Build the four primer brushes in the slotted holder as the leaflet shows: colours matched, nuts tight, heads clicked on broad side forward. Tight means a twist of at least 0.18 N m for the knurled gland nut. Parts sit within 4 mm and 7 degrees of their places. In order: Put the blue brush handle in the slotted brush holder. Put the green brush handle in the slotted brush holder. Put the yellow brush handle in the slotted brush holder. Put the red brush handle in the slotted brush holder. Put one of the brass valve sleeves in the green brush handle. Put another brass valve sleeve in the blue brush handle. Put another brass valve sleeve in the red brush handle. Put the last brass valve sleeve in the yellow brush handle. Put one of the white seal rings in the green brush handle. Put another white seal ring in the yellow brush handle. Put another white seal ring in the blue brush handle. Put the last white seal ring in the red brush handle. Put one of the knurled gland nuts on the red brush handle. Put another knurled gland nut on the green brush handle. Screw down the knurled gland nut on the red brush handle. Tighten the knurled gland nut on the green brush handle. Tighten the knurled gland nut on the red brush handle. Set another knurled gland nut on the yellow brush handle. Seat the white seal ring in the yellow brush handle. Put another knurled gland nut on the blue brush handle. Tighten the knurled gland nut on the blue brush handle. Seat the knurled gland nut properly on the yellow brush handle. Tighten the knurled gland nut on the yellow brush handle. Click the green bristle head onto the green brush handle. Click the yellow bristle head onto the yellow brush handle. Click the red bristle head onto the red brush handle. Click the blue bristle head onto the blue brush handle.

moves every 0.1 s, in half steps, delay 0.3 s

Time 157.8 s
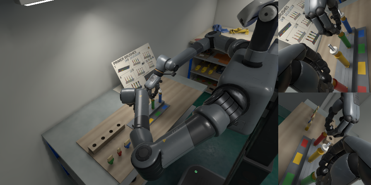C539 R510677463501600500412501453019t516529624i525565625m506564624r487540559e610618516 L483678433499600499480499402019t517470623i525435624m506434624r487459558e498624324

R498498502502610502500 L500500500502600498500
R498498502500612502500t502508498i500495499m500497499 L500500500500600500500t500494499i500503500m500503499
R498498502500612502500t500501500i500499500m500499500r500499501 L500500500498600500500t500499500i500501500m500501500
R500498500502590500500t500499500i500501500m500501500e433538448 L500498500498582500500t500501500i500499500m500499500
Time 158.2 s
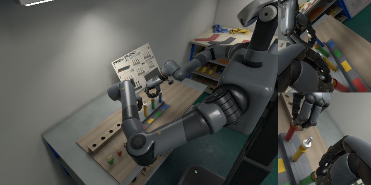C539 R510678464500600499404501528019t517529624i525565625m506564624r487542557e608635510 L483678433500600501422500438019t517470623i525435624m506434624r487458557e493626338

R502498500502548498500t500499500i500502500m500502500 L502498500500544500500t500501500i500498500m500498500
Rt500499500i500503500m500503500 Lt500502500i500497500m500497500
R500498498502502500500t500498500i500503500m500503500 Lt500503500i500497500m500497500
Rt500494500i501507500m500507500r500500503 Lt499506500i500496500m500496500r500501503
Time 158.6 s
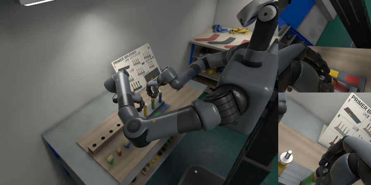C539 R509678464500600499438501579023t516526624i525566625m506565625r487541558e596644500 L482678433500600501401500488022t518472623i525434624m506433625r487458557e491626353

R500500500i500505500m500505500r500499505 Lr500501505
Rt501497499i500503499r500499506 Li500497500r500501505
Rr500500505 Lr500501506
R500500500500480500500 L500500500500482500500
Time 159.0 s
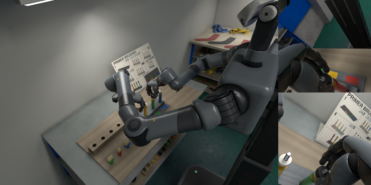C539 R510677464500600500439500579031t516523624i526571625m506570625r487541560e596644500 L483678433500600500401500489029t517476623i526430625m506429625r487459559e491626353

R500500500500438500500r500500502 L502500500500442500500r500500504
R502500498500406498500 L502500500500410500500r500500502
R505498497500394500500r500500501e565444552 L502500500500400500500
R503500496500392500500 L502500500500398498500
